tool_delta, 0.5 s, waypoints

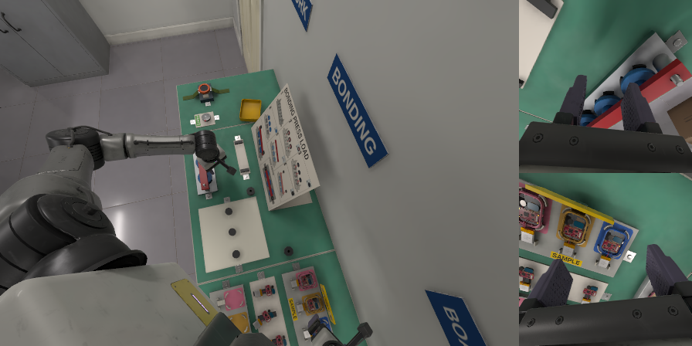R 200 728 -229, 16 98 9, 71 -5 -70, 94. L -179 763 329, -1 100 0, -74 -1 -67, 46. Base. Head 41 69. Camera 844, 0 93 36, 100 0 0

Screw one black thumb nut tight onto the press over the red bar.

R500500500 L614467506501500417500 B500500500
